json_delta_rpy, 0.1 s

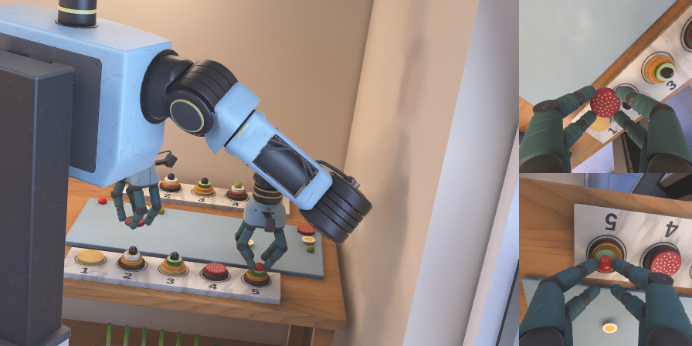R 373 -238 54, 0 0 -100, -55 84 0, 16, tips 19 -16 130, 19 16 131, -19 14 130, -19 -15 130. L 288 12 97, 1 -1 -100, -35 -94 0, 23, tips 19 19 130, 19 -20 130, -19 -20 131, -19 19 131. Base. Camera -997 -836 804, 85 39 -35, 45 -88 13

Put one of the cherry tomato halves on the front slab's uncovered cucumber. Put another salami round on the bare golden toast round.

{"right": {"grip": 0.01}, "left": {"position": {"x": -7.9, "y": 4.8, "z": -2.0}, "rotation": {"roll": 0.2, "pitch": -0.2, "yaw": -4.2}, "grip": 0.18}}
